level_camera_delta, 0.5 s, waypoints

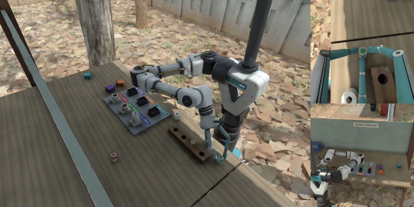R 291 734 487, 31 76 -57, -94 32 -9, 23, tips 0 -16 200, 17 10 200, -15 9 200. Base. Camera 775, 0 65 76, 100 -1 0

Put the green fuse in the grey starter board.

R498484502500500500478t500522492i473484488m524486489 B500500500
